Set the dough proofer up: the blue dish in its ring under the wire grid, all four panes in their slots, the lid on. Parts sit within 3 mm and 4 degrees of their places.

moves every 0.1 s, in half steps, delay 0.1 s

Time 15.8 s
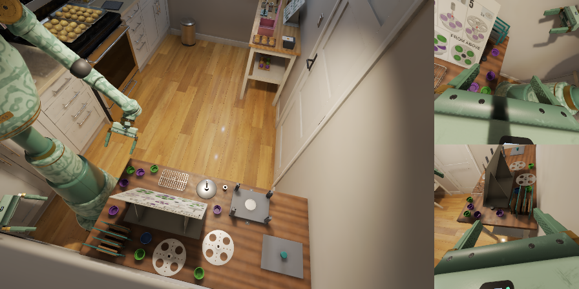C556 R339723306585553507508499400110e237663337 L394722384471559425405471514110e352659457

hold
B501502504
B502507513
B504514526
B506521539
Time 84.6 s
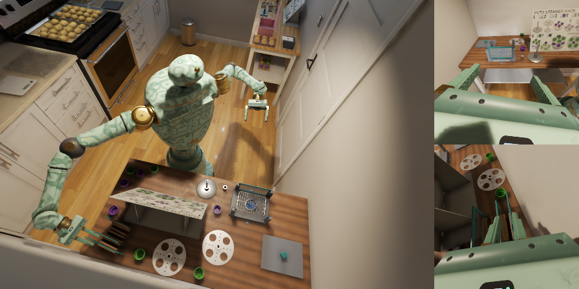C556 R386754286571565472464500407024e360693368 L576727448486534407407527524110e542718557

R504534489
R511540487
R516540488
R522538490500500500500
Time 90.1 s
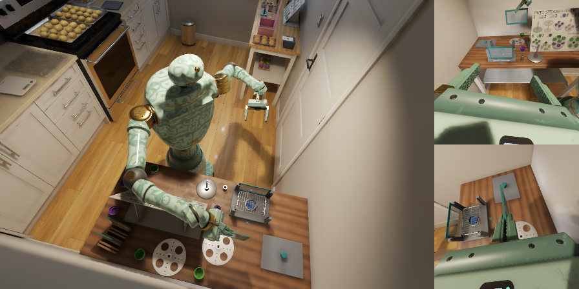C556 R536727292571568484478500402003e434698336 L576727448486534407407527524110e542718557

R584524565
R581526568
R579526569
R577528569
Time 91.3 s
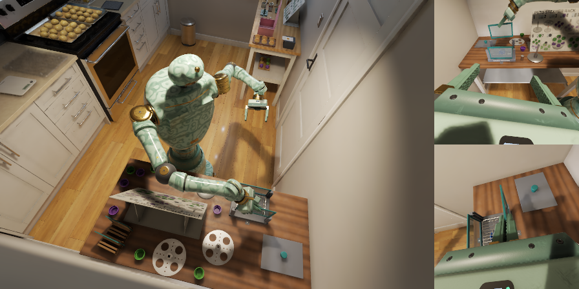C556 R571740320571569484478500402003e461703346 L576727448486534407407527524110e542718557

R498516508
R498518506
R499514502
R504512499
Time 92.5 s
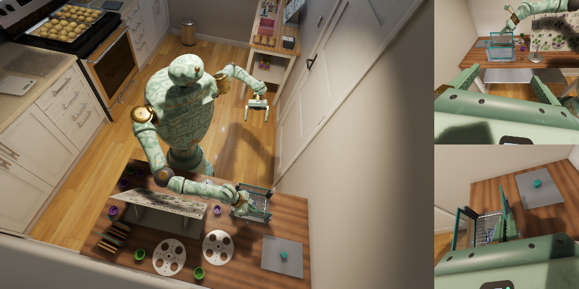C556 R570756321575563483479499402003e458713346 L576727448486534407407527524110e542718557

R499544502
R499522502
R499506502
hold
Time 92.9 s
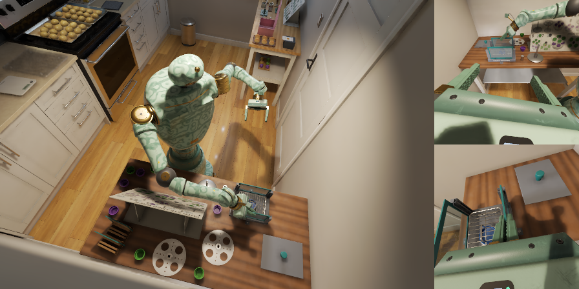C556 R570764321575563483479499402003e459718348 L576727448486534407407527524110e542718557

hold
R499500502500500500521
hold
hold
hold
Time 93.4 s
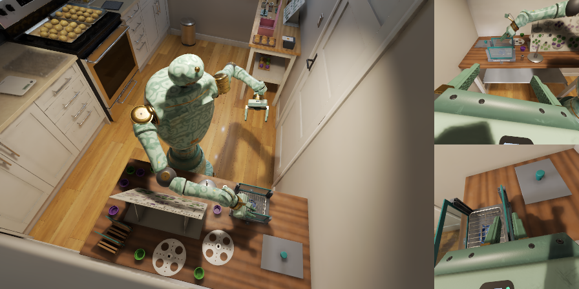C556 R570764321575564483479499402024e459718349 L576727448486534407407527524110e542718557

R498486499
R498466499
R495444496
R487430488
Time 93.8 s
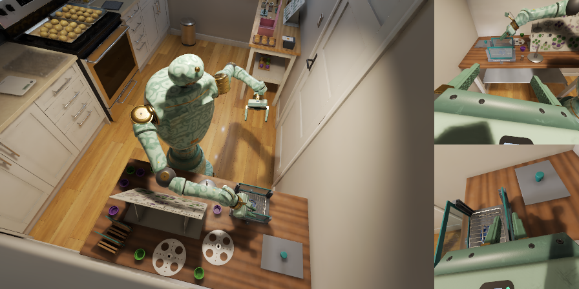C556 R570761321575564483479499402024e458717348 L576727448486534407407527524110e542718557

R469426471501502503500
R448428452501504503500
R433436439503506503500
R427444433503506505500
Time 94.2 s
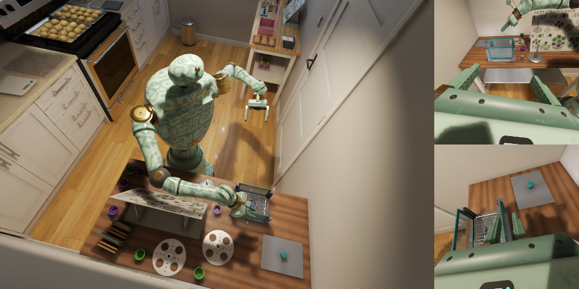C556 R564746315574564482477499403024e452709343 L576727448486534407407527524110e542718557

R425450432501504504500
R421454431501504503500
R417456431501506503500
R416460435
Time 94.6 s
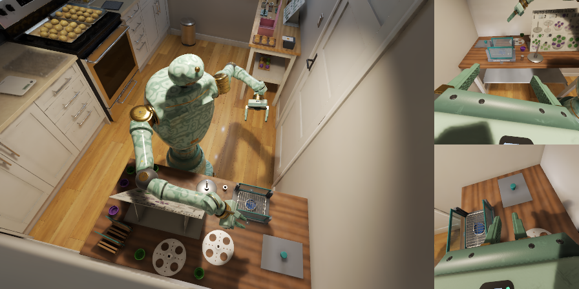C556 R548735301572566480474500404024e441702338 L576727448486534407407527524110e542718557

R413464438501502503500
R407470443501502503500
R401478456
R394492470
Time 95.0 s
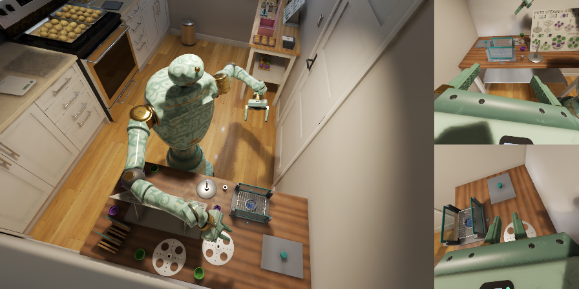C556 R529728288570568479471500404024e428698336 L576727448486534407407527524110e542718557

R388504481
R387512491
R387518498
R388522502
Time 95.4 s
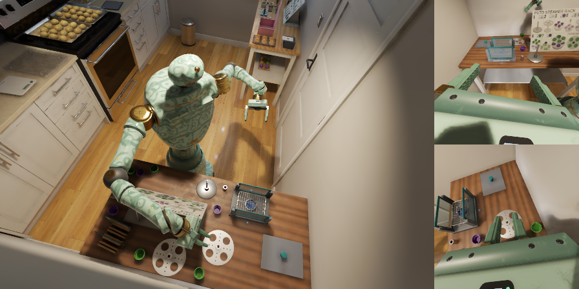C556 R506728283570568479471500404024e409699337 L576727448486534407407527524110e542718557

R389526505
R391526507
R390528509
R391528511
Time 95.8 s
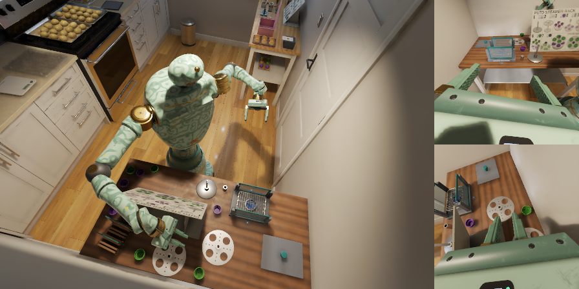C556 R482733283570568478471500404024e390700344 L576727448486534407407527524110e542718557

R391528511
R391530511
R391530511
R391530511502502501500
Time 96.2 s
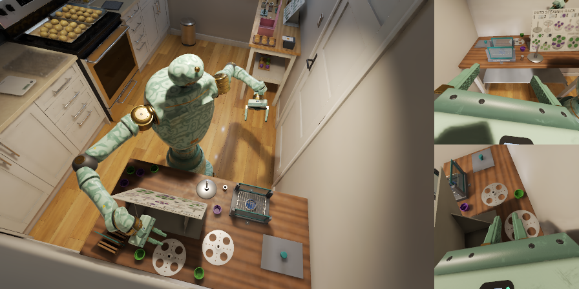C556 R459739285570568478471500404024e375699353 L576727448486534407407527524110e542718557

R389528511
R389528511
R391528511501500503500
R391528513501502503500
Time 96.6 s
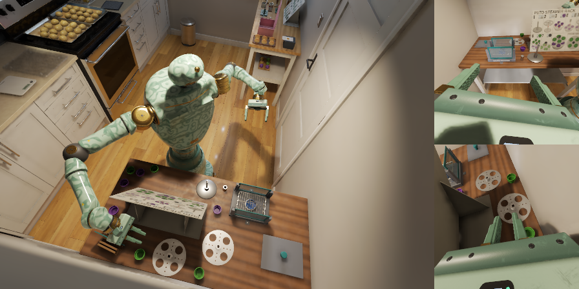C556 R436745288570568478470500405024e365694363 L576727448486534407407527524110e542718557

R391526513e475486532
R389526513501504503500e478494529
R389524511501504504500e483494526
R389522511500506506500
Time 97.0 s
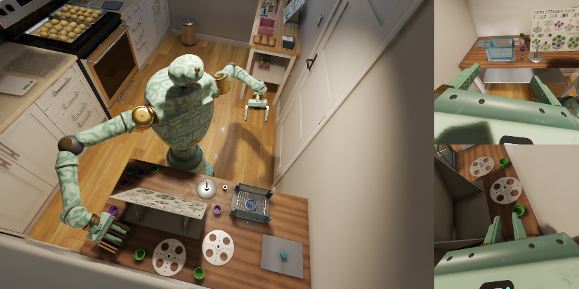C556 R413751290569569477468500405024e359691370 L576727448486534407407527524110e542718557

R401522513502506507500
R425516510503506505500
R454510506
R479504502
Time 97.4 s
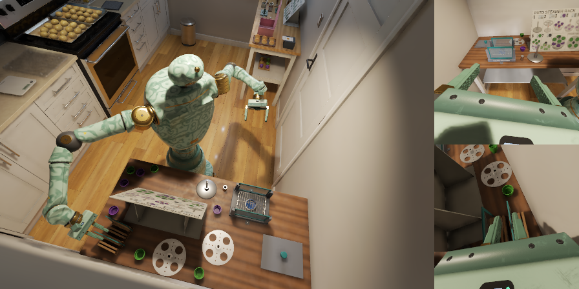C556 R392755292565571475464500407024e357689373 L576727448486534407407527524110e542718557

hold
hold
hold
R499520502
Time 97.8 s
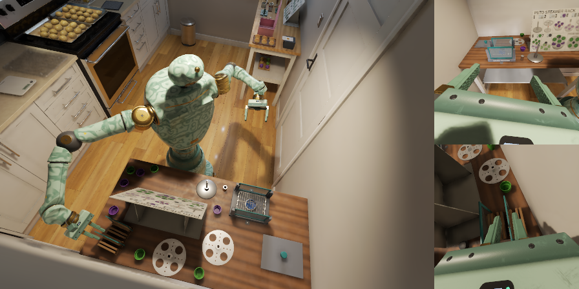C556 R390756292565572475464500407024e357689373 L576727448486534407407527524110e542718557

R501542503
R511550497
R521548492
R524540491
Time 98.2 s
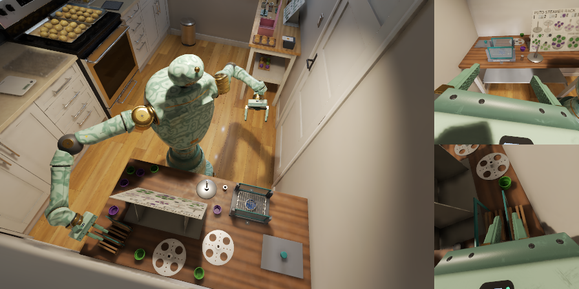C556 R391764292565572475464500407024e358691371 L576727448486534407407527524110e542718557

R521530492
R512516495
hold
hold
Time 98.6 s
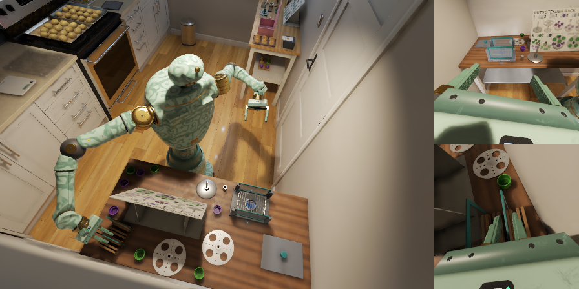C556 R395769291565572475464500407024e361694367 L576727448486534407407527524110e542718557

hold
R500500500500502500476
hold
hold
hold
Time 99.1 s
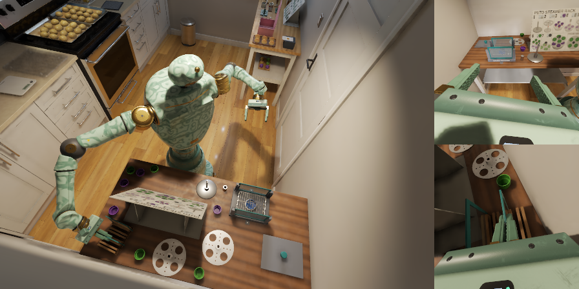C556 R395769291565572474463500407003e361694368 L576727448486534407407527524110e542718557

R500488500
R500466500
R504448499
R511438497
